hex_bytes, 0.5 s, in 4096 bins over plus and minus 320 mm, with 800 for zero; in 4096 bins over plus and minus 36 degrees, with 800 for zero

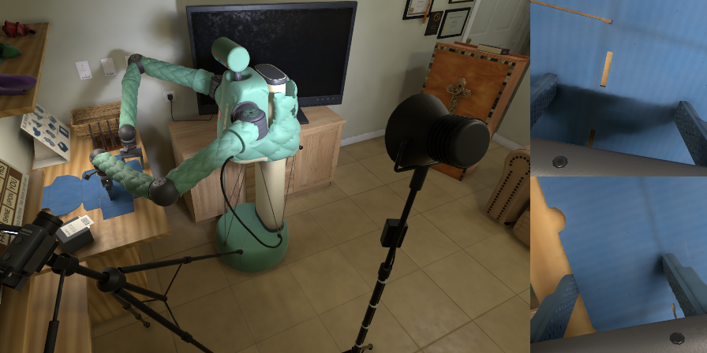R -723 1111 1515, 5 96 -27, -94 -5 -34, 79. L -784 1112 1321, -1 100 0, -42 0 91, 110. Base. Camera 1247, 1 61 79, 100 -1 0

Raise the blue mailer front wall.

83A8207A38828CF6A44A57FF7FD804800800800000800800800
